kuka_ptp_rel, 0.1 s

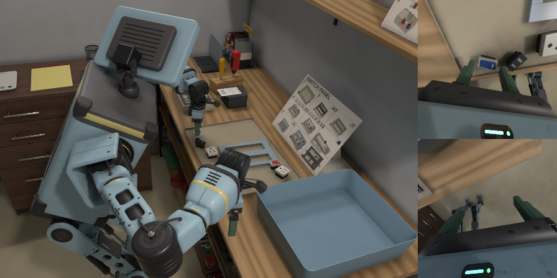R joints 132 72 -92 124 -80 97 -127, 401 -335 193, 0 0 -100, 0 -100 0, 110. L joints 97 73 -79 128 79 -86 42, 387 329 58, 1 0 -100, -23 -97 0, 54. Torso joints 397. Base. Camera 210 -1068 1027, 13 80 -59, 99 -13 4

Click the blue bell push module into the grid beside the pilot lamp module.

L: PTP_REL {A1 -0.71, A2 -0.14, A3 -0.36, A4 -0.27, A5 -0.82, A6 0.70, A7 -0.02}
